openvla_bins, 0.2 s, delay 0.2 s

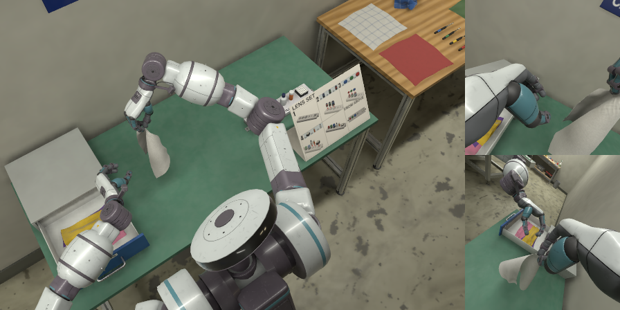R -341 -116 1650, 5 53 84, -78 55 -30, 0, tips 24 55 150, 30 74 153, 7 56 152. L -436 63 1677, 31 -41 86, 92 35 -17, 40, tips 21 -28 153, 30 -88 155, 6 -88 155. Base. Camera 1742, -5 -53 -85

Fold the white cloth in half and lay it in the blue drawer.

133 120 139 128 117 111 0 128 128 128 128 128 128 128 128 128 138 121 139 138 131 117 85 128 128 128 128 128 128 128 128 128 128 128 128
